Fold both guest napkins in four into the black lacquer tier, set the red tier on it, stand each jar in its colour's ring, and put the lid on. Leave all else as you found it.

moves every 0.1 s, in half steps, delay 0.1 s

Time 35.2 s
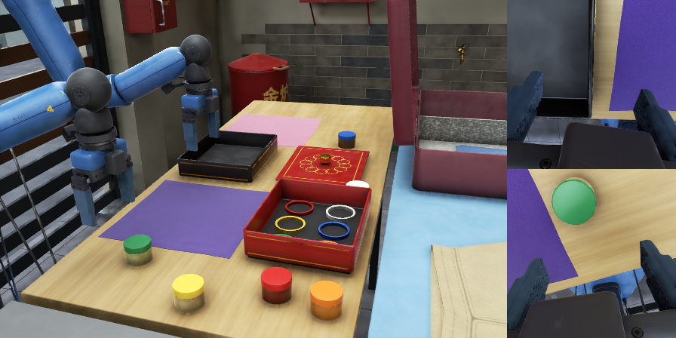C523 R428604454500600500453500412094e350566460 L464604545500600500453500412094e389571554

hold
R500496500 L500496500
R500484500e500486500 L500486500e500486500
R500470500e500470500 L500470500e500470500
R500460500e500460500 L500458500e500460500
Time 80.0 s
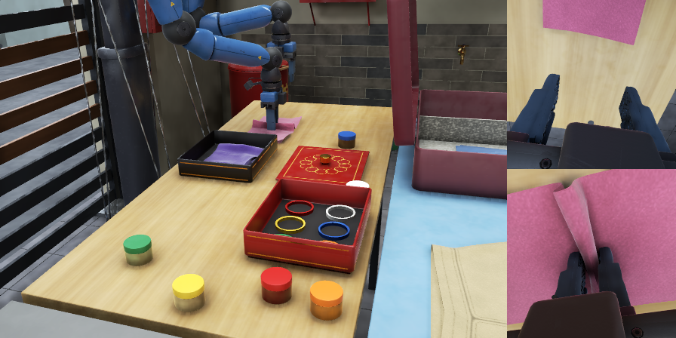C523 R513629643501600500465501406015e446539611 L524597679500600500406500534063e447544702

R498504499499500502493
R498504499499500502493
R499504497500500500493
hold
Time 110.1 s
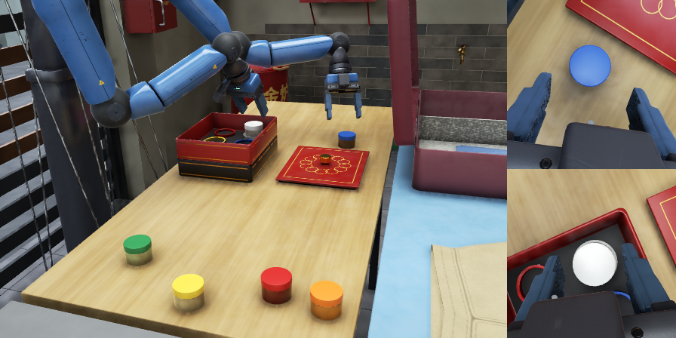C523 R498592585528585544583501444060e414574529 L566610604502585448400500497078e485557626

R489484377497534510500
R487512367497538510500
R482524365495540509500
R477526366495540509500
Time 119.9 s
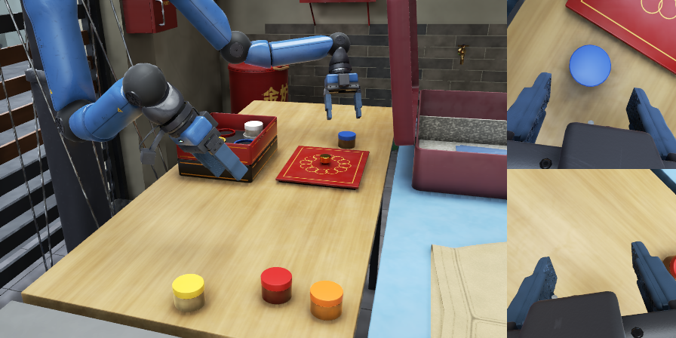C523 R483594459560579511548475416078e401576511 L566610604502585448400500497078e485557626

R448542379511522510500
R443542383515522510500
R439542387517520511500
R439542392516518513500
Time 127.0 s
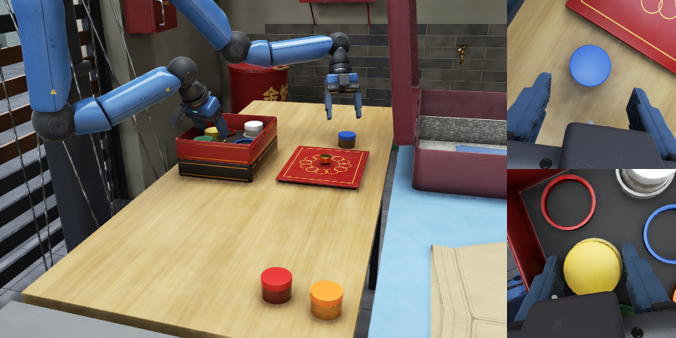C523 R470606577527585545585501447060e385576515 L566610604502585448400500497078e485557626

R503398486500502500518
R509412448500508500500
R516440409500512500500
R519476384500516500500
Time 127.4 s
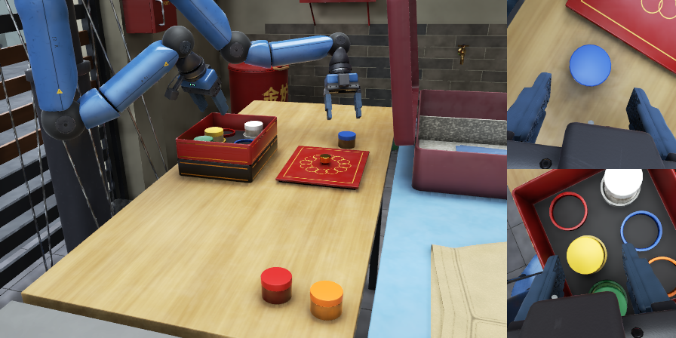C523 R472587566530585544582501443068e389577518 L566610604502585448400500497078e485557626

R521506373499518502500
R521520371499518502500
R521524371498518499500
R521524371498518499500
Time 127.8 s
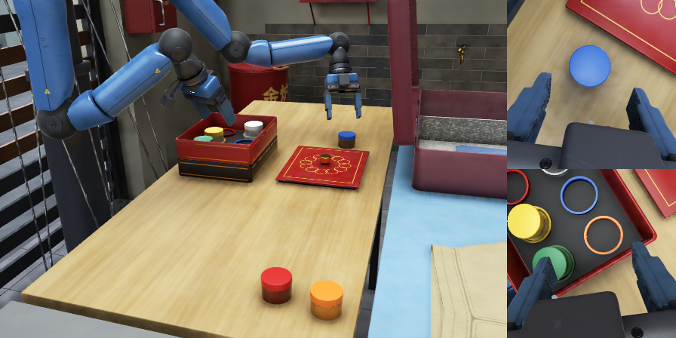C523 R477590538535585540574501433078e386576520 L566610603502585448400500497078e485557626

R521524369497518501500
R521524367497518501500
R523522368498518499500
R522522370500518500500
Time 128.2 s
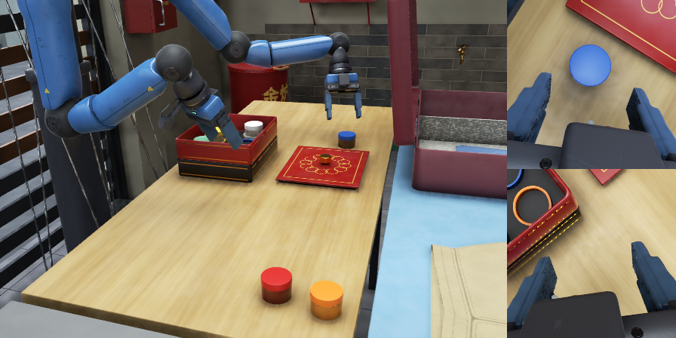C523 R482595510540585535565501424078e392577520 L566610604502585448400500497078e485557626

R521524369499518502500
R521524369497518501500
R521522369498520499500
R521522369498520499500
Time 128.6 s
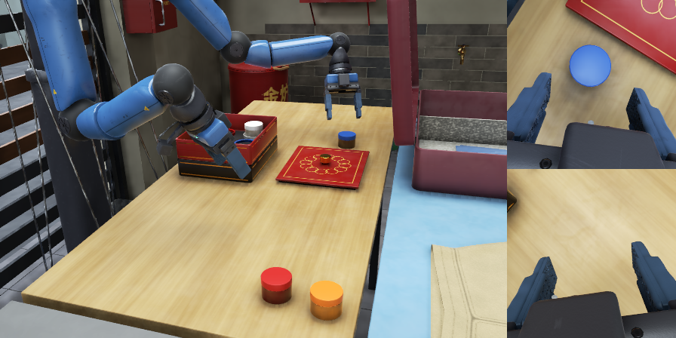C523 R487600482544585529554501416078e403576512 L566610604502585448400500497078e485557626

R521522369497518501500
R521522369497518501500
R521522367500518500500
R521522367500520500500
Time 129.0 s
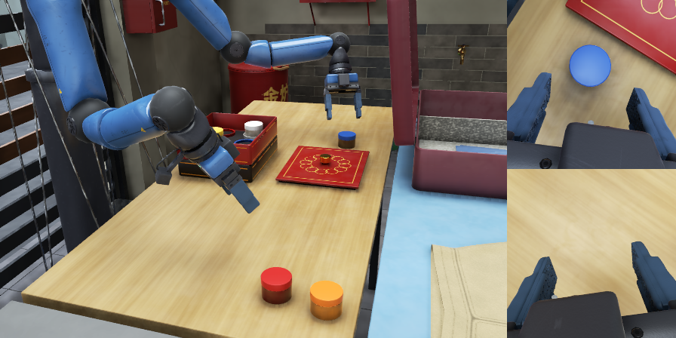C523 R492604453547585523542502409078e413572498 L566610604502585448400500497078e485557626

R519522368497520501500
R518520374497518501500
R516518387498516499500
R512514412498512499500
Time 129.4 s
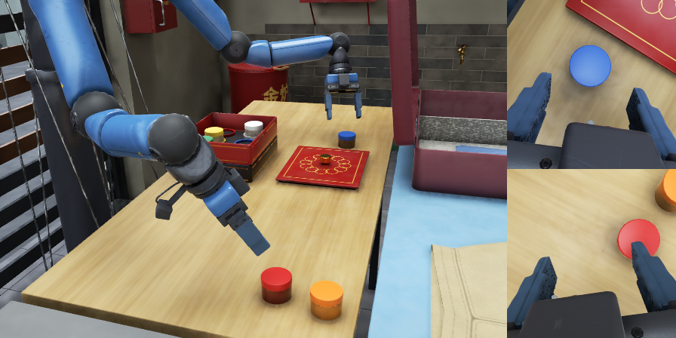C523 R497609426550585517530501405078e421564481 L566610603502585448400500497078e485557626

R508510441497508501500
R503506472497506501500
R499502493
hold
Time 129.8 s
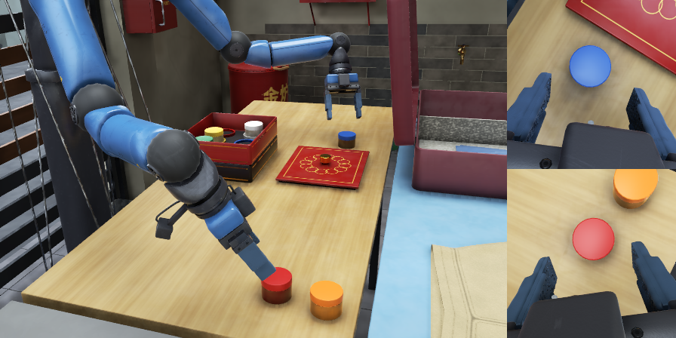C523 R498610419550585514526501403078e423560476 L566610603502585448400500497078e485557626

R500498500500500500500
hold
R503504499
R516530504
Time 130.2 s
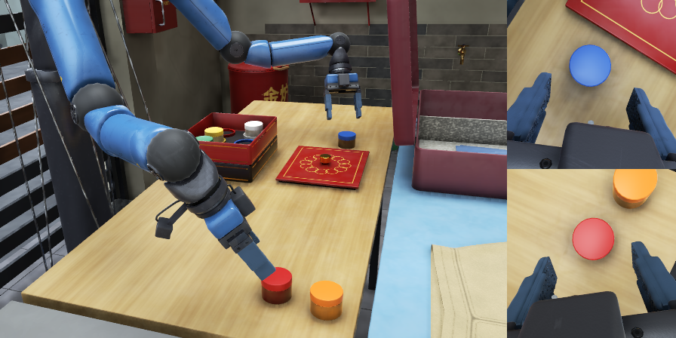C523 R498610418550585514526501403078e423560476 L566610604502585448400500497078e485557626

R531556509
R533562510
R529552508500500500466
R521532504
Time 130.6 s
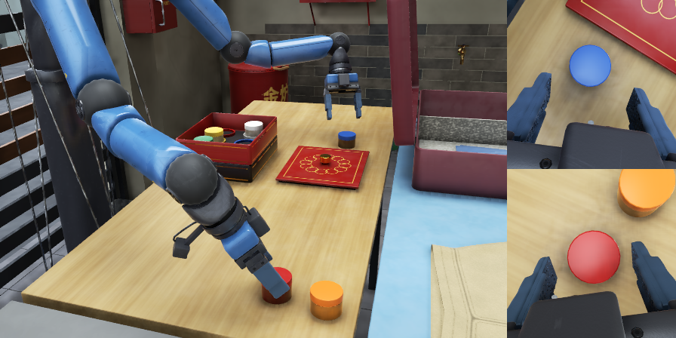C523 R505623420550585515526501404078e428557474 L566610604502585448400500497078e485557626

R510516503
hold
R499500502
R500500500
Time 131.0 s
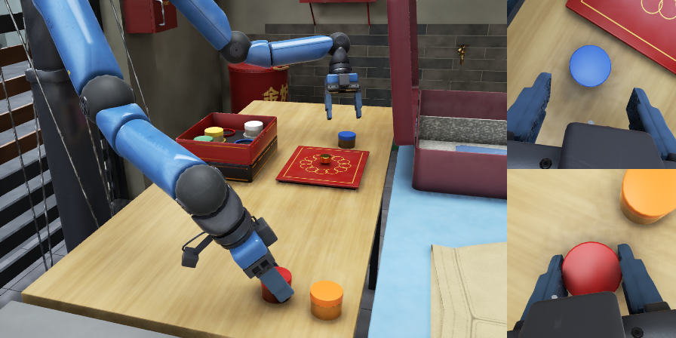C523 R506625421550585515526501404052e429556473 L566610604502585448400500497078e485557626

hold
hold
R500500500500500500490
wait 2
R499476502
R498450504
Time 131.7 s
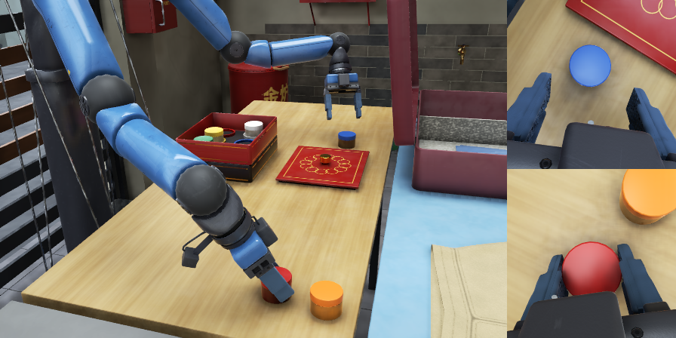C523 R506624421550585515526501404052e429556474 L566610604502585448400500497078e485557626

R497426519500498500500
R494414542500492500500
R488434579500486500500
R482462612501482498500
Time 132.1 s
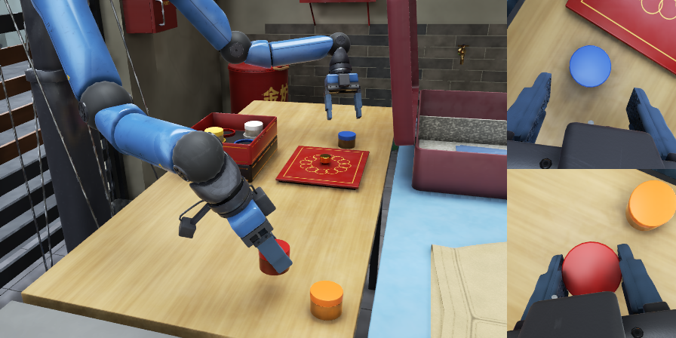C523 R505608427549586516530500405052e425562482 L566610603502585448400500497078e485557626

R481478628503480499500
R480480629502480501500
R480482629500478500500
R480482629503478499500
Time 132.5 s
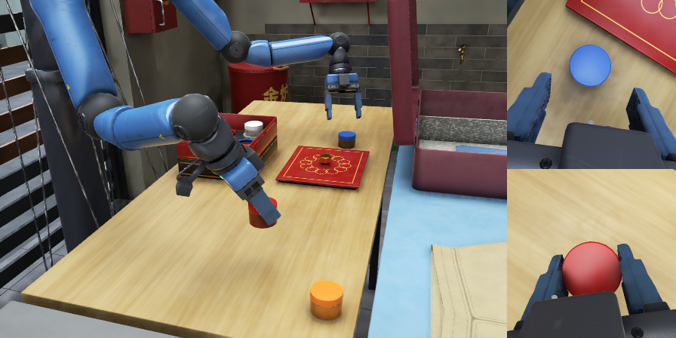C523 R501603455547586522543500410052e416571498 L566610604502585448400500497078e485557626

R479482629503478499500
R479484627502478501500
R480486629502478501500
R480486629501480498500
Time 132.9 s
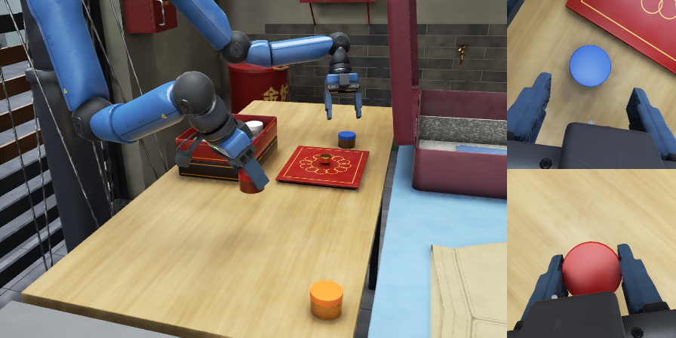C523 R496599483542586530557500418052e408575510 L566610604502585448400500497078e485557626

R480488629501480498500
R479492629502478501500
R479494629502478501500
R480494629503478499500
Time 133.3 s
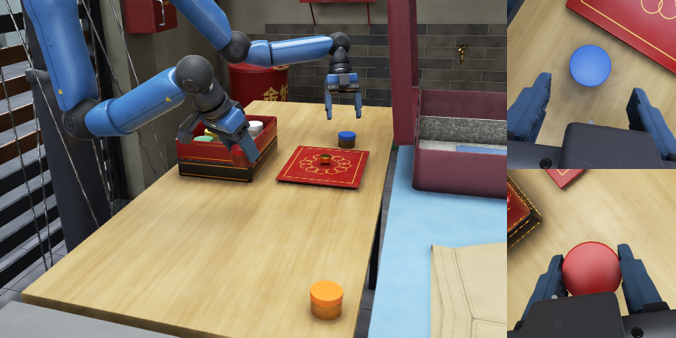C523 R491597511537586536569500428052e399577517 L566610604502585448400500497078e485557626

R480494629503478499500
R479494629502478501500
R479496629502478501500
R480498629501478498500
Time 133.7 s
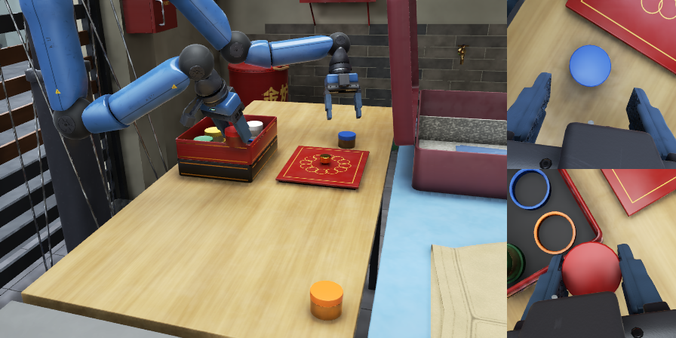C523 R486596539531586541580501440052e394577519 L566610604502585448400500497078e485557626

R479498629501480498500
R479498629502480501500
R479500629502478501500
R480500625502478501500
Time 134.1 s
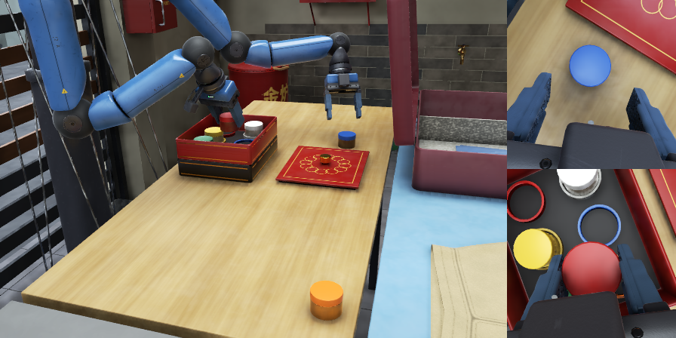C523 R481595567524586546588500452052e397577521 L566610604502585448400500497078e485557626

R481500619502480501500
R484500609503482499500
R486500583503486499500
R489500555500492500500
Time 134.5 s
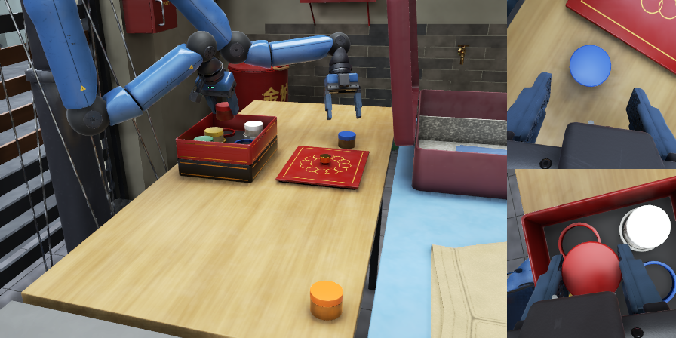C523 R477596591518585549594501465052e403576526 L566610604502585448400500497078e485557626

R494500529500496500500
hold
hold
hold
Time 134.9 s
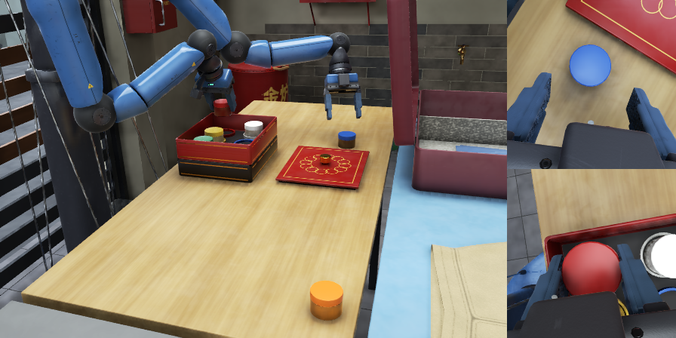C523 R476596597516585549595501468052e404576527 L566610604502585448400500497078e485557626

R501524498 L503530481
R501550498 L504560462
R502554496 L503562459
R502548496 L504550466500500500466
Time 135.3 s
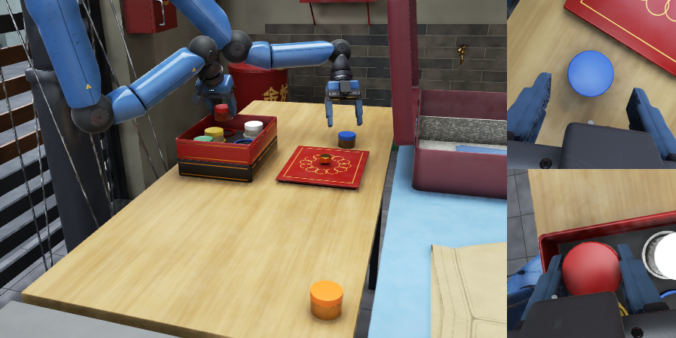C523 R476603596516585549595501468052e402576525 L566618598501585448400500497078e487556624

R501536498 L502532479
R497526501500500500510 L499516488
R497516501500500500508 L499506497
R498510499
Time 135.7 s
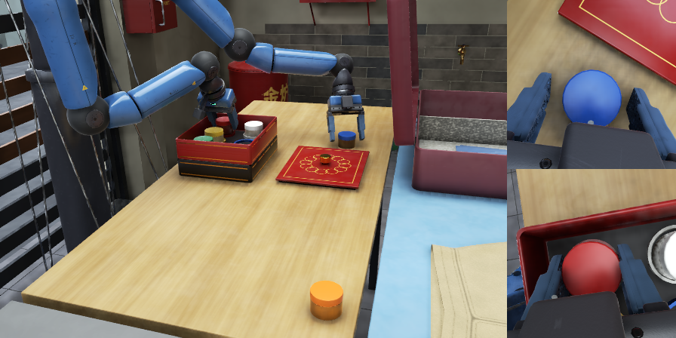C523 R476610596516585550595501468053e401576524 L567625594501585448400500497067e489555623

R500504500
hold
hold
hold
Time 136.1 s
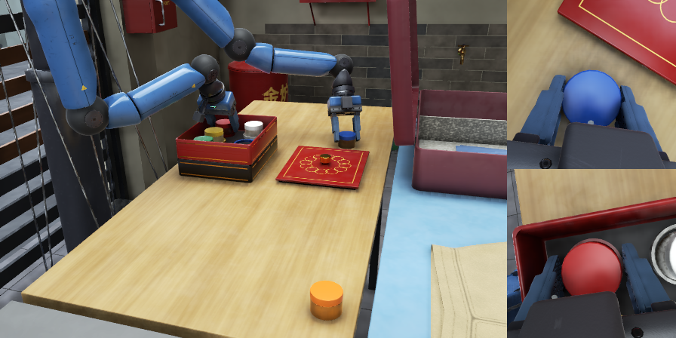C523 R476611596516585550595501468060e401576524 L567625594502585448400500497052e489555623

L500498500500500500490
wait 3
R500474500 L500476500
R501446498 L496448498
R501414494500502500500 L479422493
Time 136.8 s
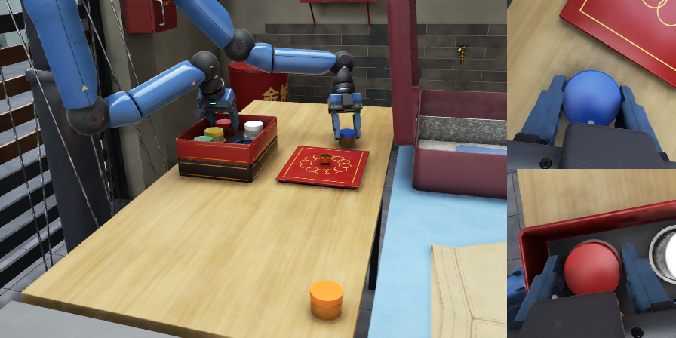C523 R476606596516585550595501468060e402576525 L567619594502585448400500497052e487556623

R503394481500506500518 L457406487500502500500
R513410444500516500500 L423420474500506500500
R523442404500528500500 L394444461499508502500
R529480378500536500500 L379460455499506502500
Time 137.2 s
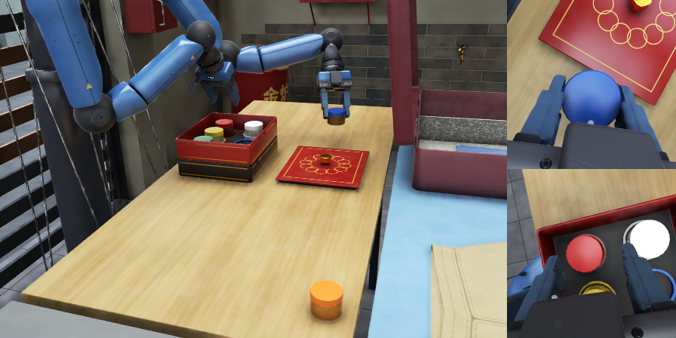C523 R479587584522585547590501456060e404576525 L551603589501586448400500499052e472566620

R532508368500540500500 L376464456497506501500
R531518365500542500500 L374472455497508501500
R531520365498542499500 L374480457499508502500
R533522366497540501500 L374488457499508502500
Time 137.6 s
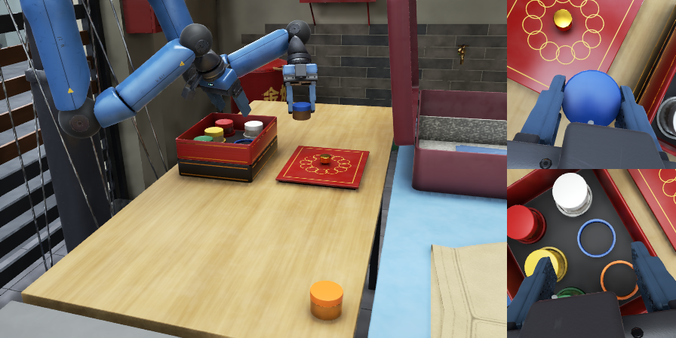C523 R487589555536585539573501431078e396577520 L524596579499585448400501504052e451574618

R534522364499540502500 L374494457499508502500
R532520364498542499500 L380498458499506502500
R530522363498542499500 L391500462499506502500
R530522363498540499500 L416500470499506502500
